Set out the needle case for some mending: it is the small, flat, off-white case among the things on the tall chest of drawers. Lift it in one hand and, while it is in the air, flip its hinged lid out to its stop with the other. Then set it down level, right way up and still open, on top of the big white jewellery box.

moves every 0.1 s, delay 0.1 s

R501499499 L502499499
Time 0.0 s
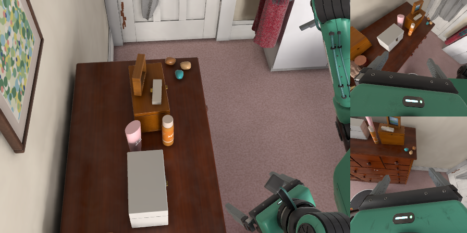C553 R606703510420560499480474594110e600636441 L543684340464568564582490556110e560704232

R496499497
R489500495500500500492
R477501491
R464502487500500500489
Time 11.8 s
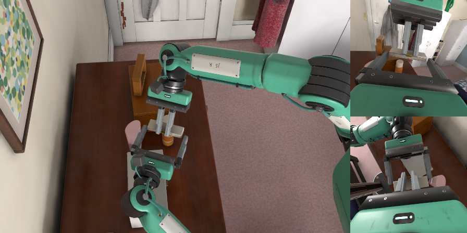C553 R496715397482582446405500531014e583644382 L499723404530502595595498470110e551755299

L506499512
L504499506
hold
L502499499
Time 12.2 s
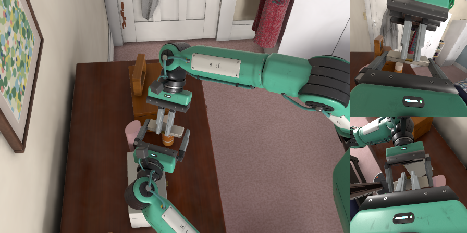C553 R496715397482582446405500531014e583644382 L500723408531502595595498469110e551754301

L502499499500500500460
L502499499500500500460
L501499499500500500460
R501499500500500501500 L502498499500500500490
L503499498500500500490
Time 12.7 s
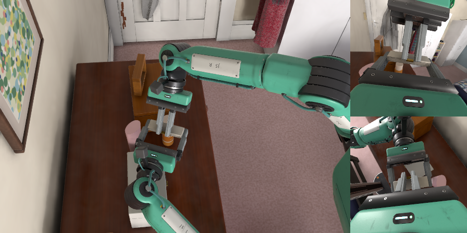C553 R496715397483582445405501531015e583644382 L500723408530502595595498470099e551754301

R501499499 L503499498500500500490
hold
L502498498
hold
hold
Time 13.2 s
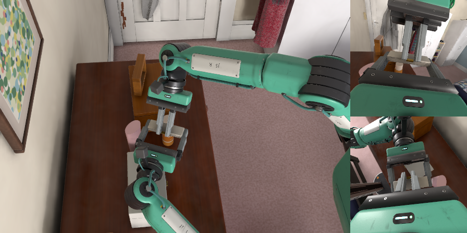C553 R496716397483582445405501531015e583644382 L500723408530502595595498470099e551754301

hold
R501493501499500501500
R501487502498500502500e497501502
R502482503497501502500e497502500
R502481504497501502500e497502500
R501483503e498501502
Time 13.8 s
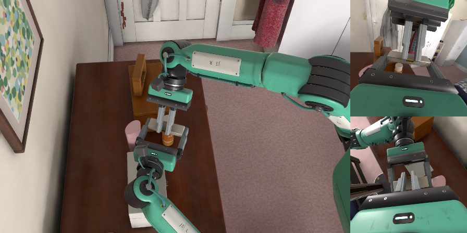C553 R496713398482580442405501531015e583644381 L500720408531502595595498469099e551753302

R500485503499500502500e498500504
hold
hold
R501483504499501502500
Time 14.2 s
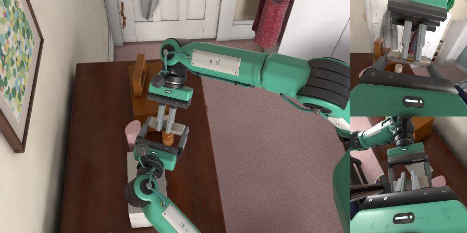C553 R496712398482579442405502531015e583645381 L500720408531502595595498469099e551753302

R502480505498501503500
R502477506498500503500
R503486504498500501500
R502494500
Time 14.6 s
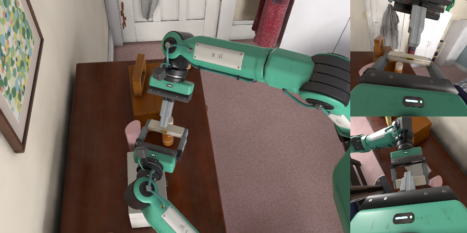C553 R496706400480578440405500531000e584643383 L500723408530502595595498470099e551754301

hold
hold
hold
R502505498498500501533
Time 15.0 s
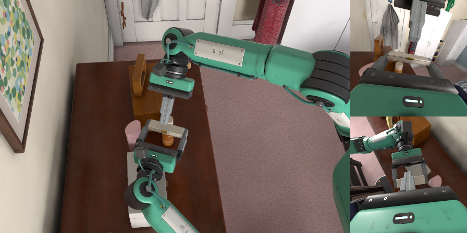C553 R496706400480577439405500531000e585642384 L500723408530502595595498470099e551754301

R503511498495500502532
R502514498494500502500e489508503
R501514497495499502505e486512496
R500512495497499501500e487511495
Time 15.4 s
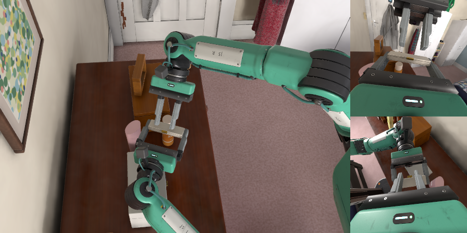C553 R497711399479572434405500531030e582645384 L500723408530502595595498470099e551754301

R500510493
R500508493
R501506494
R501503496
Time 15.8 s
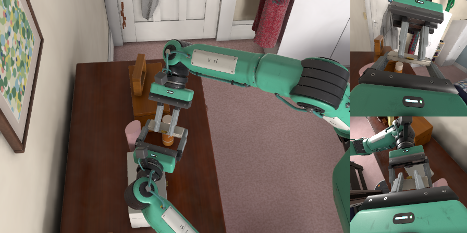C553 R496715397479571433405501530030e580646382 L500723408530502595595498470099e551754301

hold
hold
R502499499500500500494
hold
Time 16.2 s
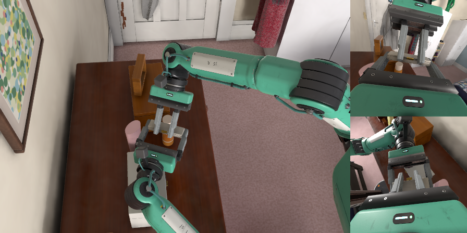C553 R496716396479571433405501530024e580646382 L500723408530502595595498470099e551754301

hold
hold
R501499499500500500476
hold
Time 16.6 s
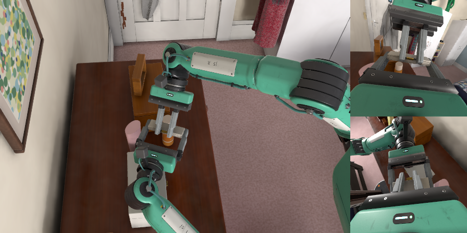C553 R496716397479571433405501530015e580646382 L500723408530502595595498470099e551754301

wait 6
R502499498
R502499497
hold
hold
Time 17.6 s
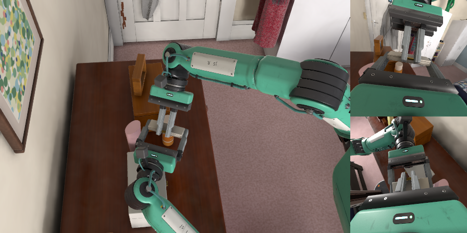C553 R496716396479571433405500530015e580646382 L500723408531502595595498470099e551754301

hold
L502499500500500500511
hold
hold
L501499499
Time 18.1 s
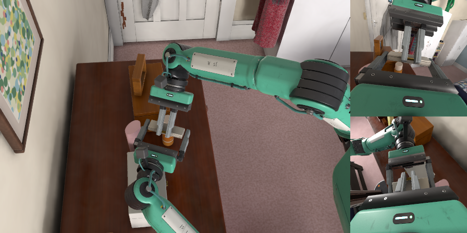C553 R496716396479571433405501530015e580646382 L500723408531502595595498469110e551754301

Re499499506
Re502495513
Re502494514
R502499500502500500500
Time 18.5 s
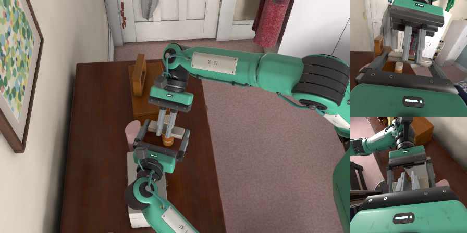C553 R496716396479571433405501530015e582644385 L500723408531502595595498469110e551754301

R501500499507500498500
R501502497511500496500e498506487
R501502496511500496500e499504491
hold
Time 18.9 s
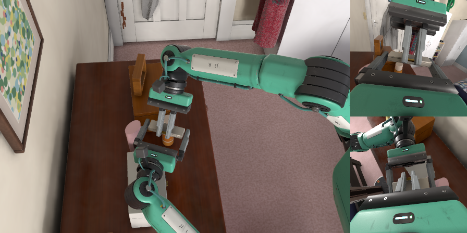C553 R496717396482579442405501530015e582645381 L500723408531502595595498469110e551754301

R502499500
hold
hold
hold
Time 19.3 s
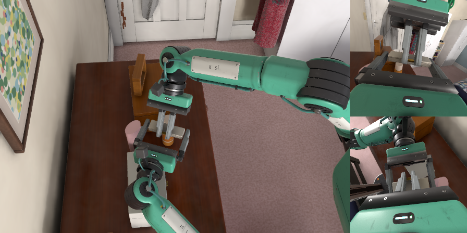C553 R496717396482580443405501531015e583645381 L500723408531502595595498469110e551754301

L502499498
L502499498500500500460
L502499498500500500460
L503498499500500500460
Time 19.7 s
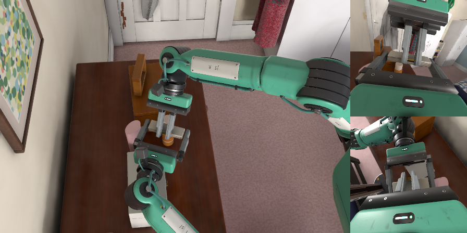C553 R496717396482580443405501531015e583645381 L500723408531502595595498469099e551754301

L502498499500500500490
L502498499500500500490
L502498499500500500490
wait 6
L502498498
hold
hold
R501489500499500501500
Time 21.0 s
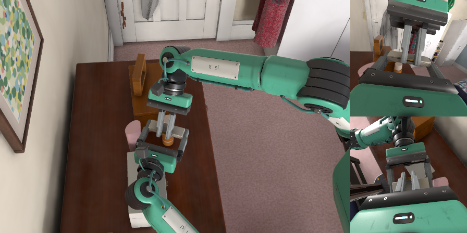C553 R496717396482580443405501531015e583645381 L500723408531502595595498469099e551755301

R501477500498500501500
R501469501496500502500e502497504
R501467502495500503500e502497505
R500471502495500503500e501498506
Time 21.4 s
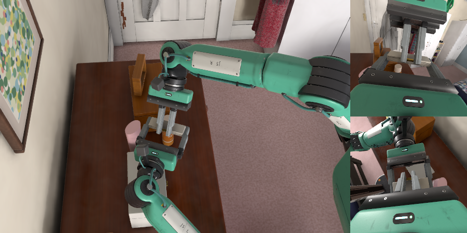C553 R496708396481577439405501530000e584644382 L500721407531503595595498469100e551753301

R501482502495500503500e498500505
R503504504495500502500
R503507503
R502504501
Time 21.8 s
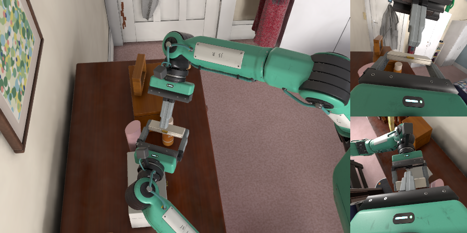C553 R496708398480573435405501530000e584643384 L500723408531502595595498469099e551755301

hold
hold
R503501502496500501540
R504503506491500502540e490504513
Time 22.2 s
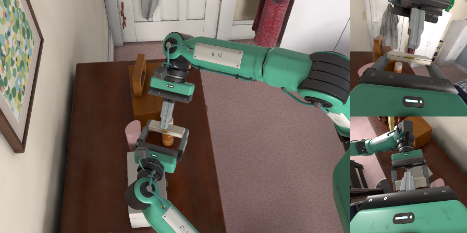C553 R497708398479572433405501530006e583643385 L500722407531502595595498469099e551754301

R505504510489500503540e487507511
R505504509490501503540e488506513
R504502504494500501540
R503500500498500500540
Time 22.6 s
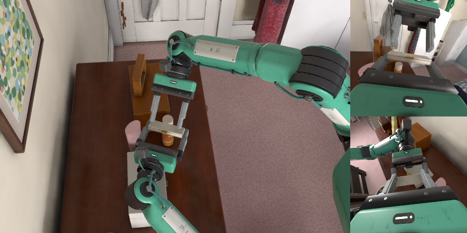C553 R498710402477561424405502531086e580644389 L500723408531502595595498469099e551754301

R502498498500500500524
hold
hold
R501500499
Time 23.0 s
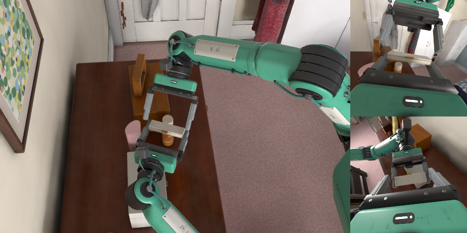C553 R498710401477561424405502530110e580644389 L500723407531502595595498469099e551755301

R501505498
R501509497
R501510496
R501508496
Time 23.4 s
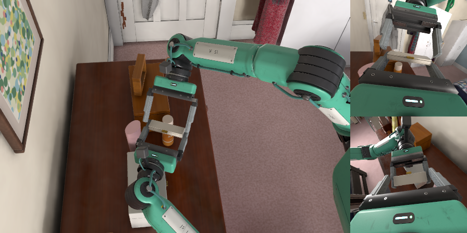C553 R498714401477561424405502530110e579645389 L500723408531502595595498469099e551754301

hold
R502500498
hold
R502499499500500500460
R501499499500500500460
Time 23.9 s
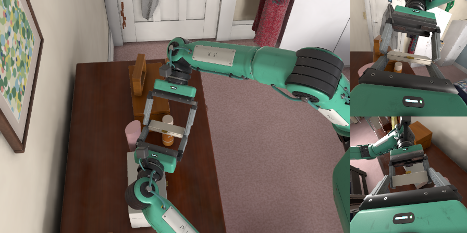C553 R498715401477561424405502531102e579645389 L500723408531502595595498469099e551754301

R501499499500500500460
R502499498500500500490
R502499498500500501490
R502498498500500500490
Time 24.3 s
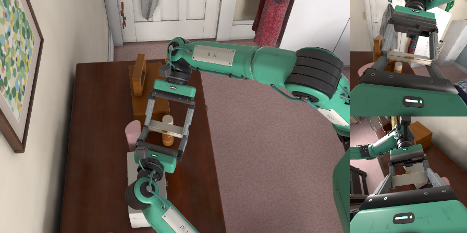C553 R497715401477561424405502531099e579645389 L500723408531502595595498469099e551754301

R502498499500500500500
hold
hold
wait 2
L502499499500500500511
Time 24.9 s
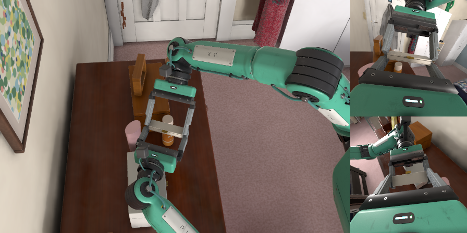C553 R498715401477561424405502531099e579645389 L500723408531502595595498469099e551754301

hold
hold
hold
R501498498 L500499495
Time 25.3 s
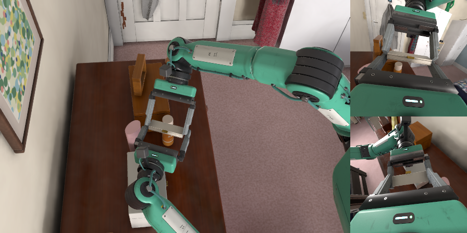C553 R498715401477561424405502531099e579645389 L500723408531502595595498469110e551754301

R501496498 L498500488
R501493498 L496498480
R502492499 L494493474
R502494499 L495486476500500500489
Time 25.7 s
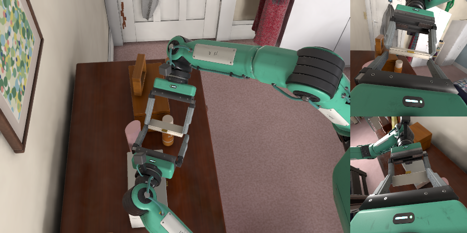C553 R498713400477561424405502531099e579645389 L498722401531502595595498469110e550755296

R502495499 L496478482
R501497499501500500500 L499479490504500510464
R501498499503500500500 L500488496510501529500
R501500499505500499500 L502497499515501543460
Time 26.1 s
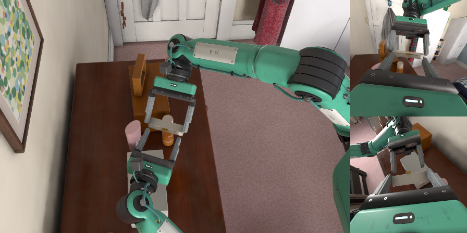C553 R498712400477563425405502531099e580645388 L497715396531502595593518469066e549751294

R501500498507500498500 L502499499518501550500
R502500498506500498500e500502495 L502500499514501541500
R502499498e503496507 L502499498507500521500
R502499499501500500500e505492517 L502499499
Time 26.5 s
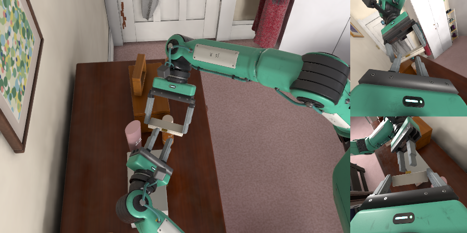C553 R497712400479568430405502531099e581644386 L497715396531502595569568476038e550753296

R502498500502500500500e503494511 L502499500503500508493
R501499499506500499500e499502493 L502499500510501527500
R501500498510500498500 L501499499516501544500
R501500496510500498500 L501499497517501549500
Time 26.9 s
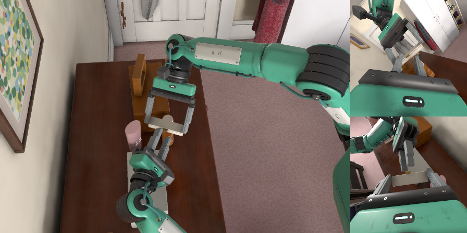C553 R497712400479574436405500531099e583643385 L497715396531502595540591485031e550754298

R501499496508500498500 L502499498515501542500
L502498499508500523500
hold
L502499500500500501500
